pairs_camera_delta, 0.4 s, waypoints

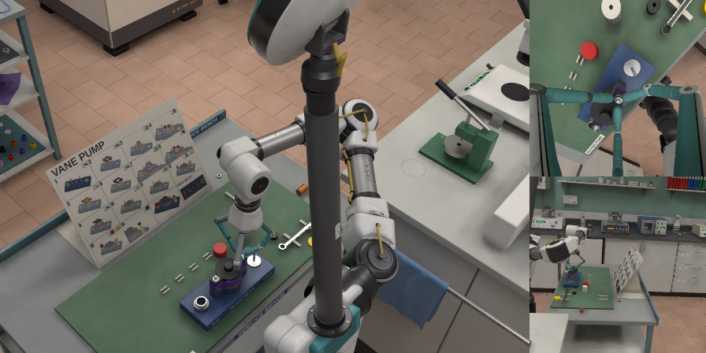R -62 214 1576, -11 74 67, 77 48 -41, 17, tips 0 -15 167, 13 7 168, -13 7 168. Camera 1375, 5 -70 -72

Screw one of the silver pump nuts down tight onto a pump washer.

position x=+0 y=-2 z=-1 rotation rx=+2.4 ry=-15.0 rz=-14.0 grip=-1 thumb thumb_x=+0 thumb_y=+0 thumb_z=+0 index index_x=+0 index_y=+0 index_z=+0 middle middle_x=+0 middle_y=+0 middle_z=+0
